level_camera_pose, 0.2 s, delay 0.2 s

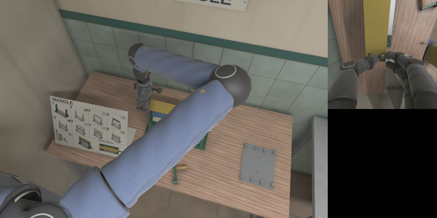R -113 1092 714, -1 100 1, -28 0 -96, 18, tips 0 -21 177, 15 19 178, -15 20 178. Base. Camera 2125, -2 85 53, 100 2 0
R472773429499600501472500404018t500500500i500500500m500500500 B500500500

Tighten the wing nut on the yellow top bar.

R473773430500600501420500440018
